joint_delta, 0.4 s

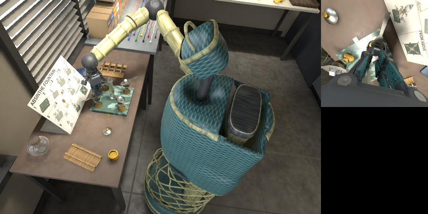R joints 117 32 60 111 107 69 8, 676 -62 920, 0 0 -100, 88 -48 0, 16. Torso joints 571. Base. Camera 34 593 1869, 19 -59 -78, -92 -39 7

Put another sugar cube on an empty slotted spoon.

R496501498503492492500497 B500500500
